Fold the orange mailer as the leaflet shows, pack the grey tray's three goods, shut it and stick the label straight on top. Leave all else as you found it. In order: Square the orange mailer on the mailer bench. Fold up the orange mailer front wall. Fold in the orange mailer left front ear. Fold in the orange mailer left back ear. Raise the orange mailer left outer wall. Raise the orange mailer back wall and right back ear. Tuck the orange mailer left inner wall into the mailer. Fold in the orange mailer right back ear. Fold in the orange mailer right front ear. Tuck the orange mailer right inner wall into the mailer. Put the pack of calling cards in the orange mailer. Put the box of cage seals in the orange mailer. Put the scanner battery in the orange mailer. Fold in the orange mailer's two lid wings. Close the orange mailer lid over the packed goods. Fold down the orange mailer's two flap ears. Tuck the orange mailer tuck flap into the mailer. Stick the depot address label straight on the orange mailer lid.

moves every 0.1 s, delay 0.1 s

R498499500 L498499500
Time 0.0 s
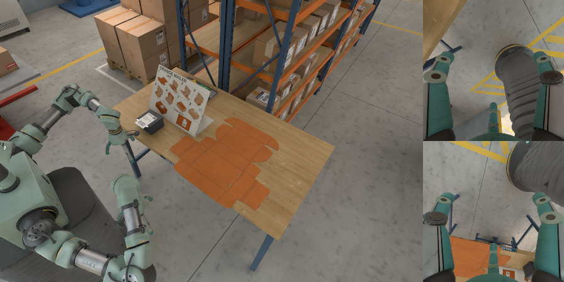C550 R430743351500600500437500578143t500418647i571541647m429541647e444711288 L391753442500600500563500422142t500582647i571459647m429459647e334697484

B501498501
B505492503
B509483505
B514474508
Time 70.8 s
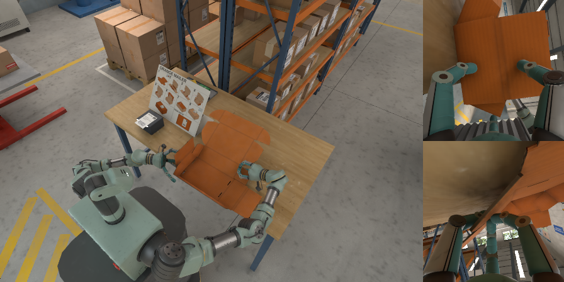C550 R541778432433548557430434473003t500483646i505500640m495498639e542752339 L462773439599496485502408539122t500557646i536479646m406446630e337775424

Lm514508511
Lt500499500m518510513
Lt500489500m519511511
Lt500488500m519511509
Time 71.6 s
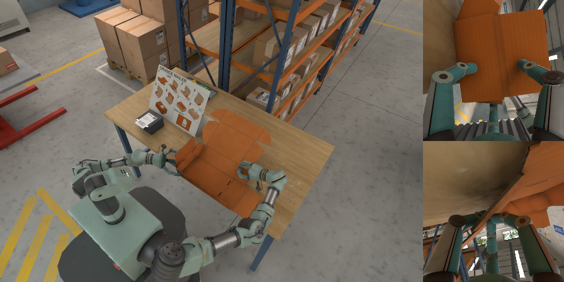C550 R541778432433548557430434473003t500483646i505500640m495498639e542752339 L462773439599496485502408539092t500552646i536479646m441466650e337775424

Lt500502499m516507501
Lt500511500m509503499
hold
hold
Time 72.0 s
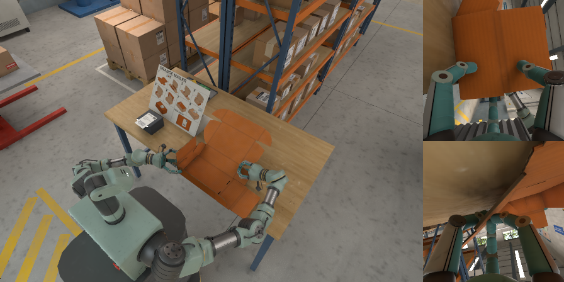C550 R541777432433548557430434473003t500483646i505500640m495498639e542752339 L462773439599496485502408539082t500554645i537480646m455473651e337775424

hold
R497495495507497497500
R494491491514494494500
R492489488518494491500
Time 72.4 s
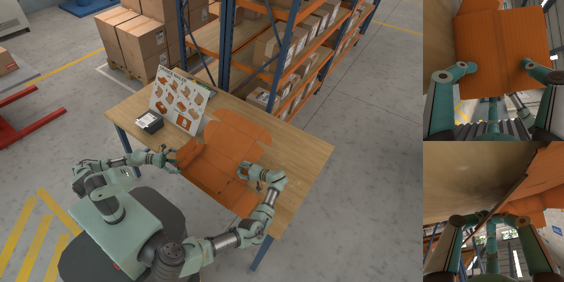C550 R540777431433547558429437469003t500483646i505500640m495498639e542753338 L462773439599496485502408539086t500560645i537480646m456473650e337774424

R491489488518496489500
R491491488518498487500
R490492489518499486500
R490494489518500486500e495523476
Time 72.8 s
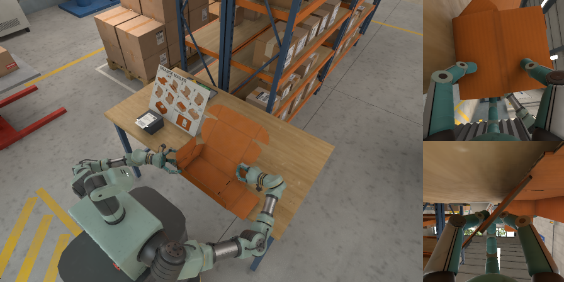C550 R538773428437543565423458453003t500483646i505500640m495498639e543759329 L462773439599496485502408539086t500560645i537480646m456473650e337774424

R490495488518500486500
R490497488518500486500
R490497488518499486500
R489498488518499486500
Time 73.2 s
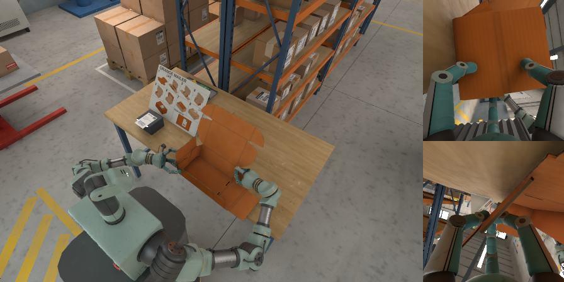C550 R535772424445539574417484446003t500483646i505500640m495498639e541767319 L462773439599496485503408539086t500560645i537480646m457473650e337774424

R489499488517499486500
R489501489517500486500
R490501490517500487500
R493501493512500491500
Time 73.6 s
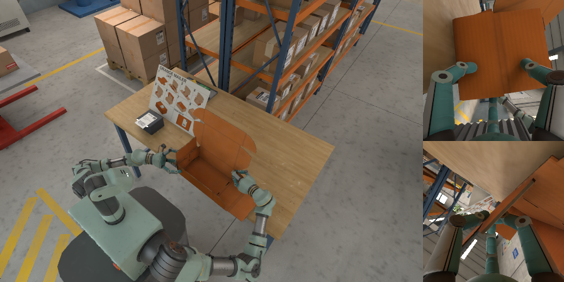C550 R531772420451531581417511446003t500483646i505500640m495497639e538774310 L462773439599497485503408539086t500560645i537480646m457473650e337774424

R496500496
hold
hold
R497499499497501503500
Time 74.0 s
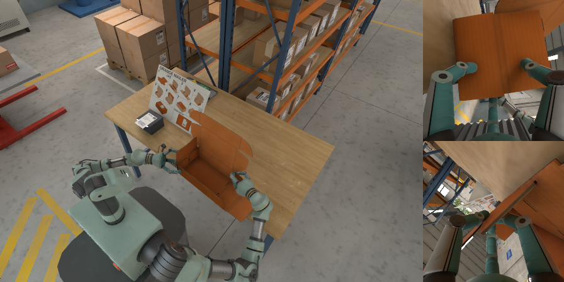C550 R530772419453528584418521447003t500483646i505500640m495497639e535777306 L462773439599497485503408539086t500560645i537480646m457473650e337774424

R496498499494502506500
R496498498493503506500
R496498498494503505500 Lt500500502i498499501
R495498497498502502500 Li496498501
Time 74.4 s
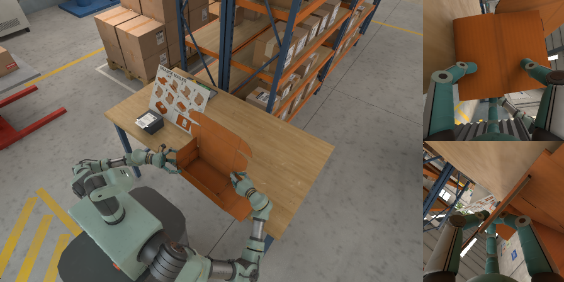C550 R530772418454530583415513448003t500483646i506499640m495498639e536776306 L462773439599497485503408539086t500560645i537480646m457473650e337774424

R495499497501501499500 Li495498501
R496500498502500498500 Li494497500
hold
hold
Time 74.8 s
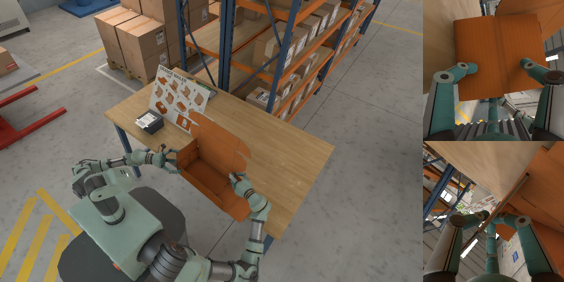C550 R529771417455530584415514450003t500483646i506499640m495497639e535777304 L462773439599497485503408538086t500560647i536479647m456473650e337774424

hold
L502498500501506505500
L503497502503511510500
L504495502507512515500
R498500501 L505495500509510517500i502501500
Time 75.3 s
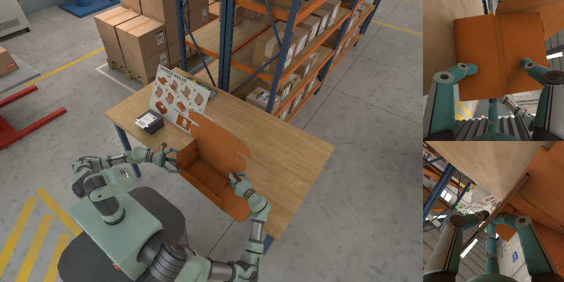C550 R529771417455530584415514450003t500483646i506499640m495497639e535777304 L462773439598502480510407536085t500560647i534478647m456473650e337770429

L505494498511509518500i505502500
L506495497511508518500i506504500
L506496497511507518500i505504499m503501499
L505498497511506519500t500502500i501501500m503501499
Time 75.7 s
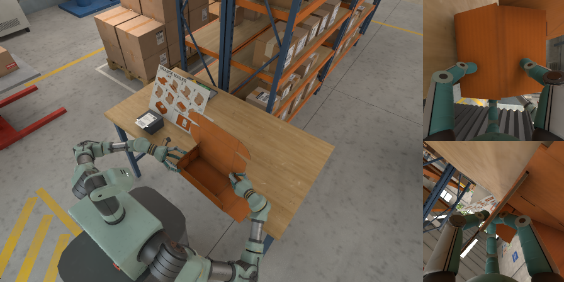C550 R529772417455530584415514450003t500483646i506499640m495498639e535777304 L464772439592526470533408522085t500560647i538480647m457473650e341753442

L505499497512505520500t500504500i498498500m504501499
L505500497512505521500t500505500i496497500
L506500497511504521500t500504500
L506501497511504521500
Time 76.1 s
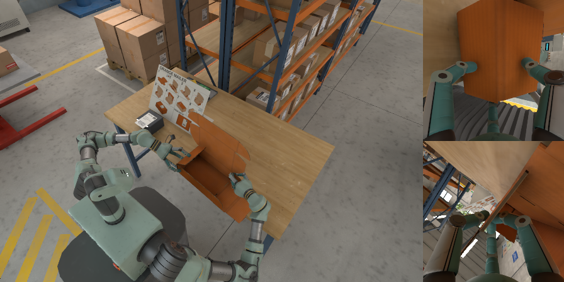C550 R529772417455530584415514450003t500483646i506499640m495498639e535777304 L465772438581550470555416507086t500563647i538480646m460475649e347743450

L506503497511503521500t500498501
L505504497511503521500t500494501
L505505497510502521500
L505505497510502521500
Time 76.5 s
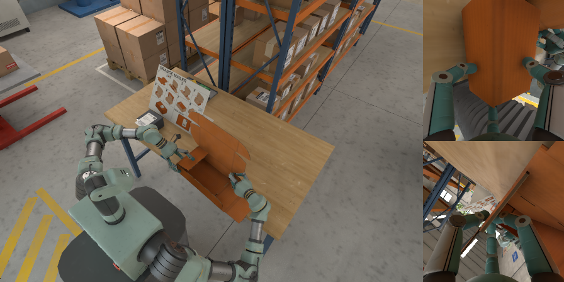C550 R529772417455530584415514450003t500483646i506499640m495498639e535777304 L467774437564572475574433494086t500563647i536479646m460475649e359737456

L505506497509502522500
L505507497509502522500
L504508497509502522500
L504508498508501521500
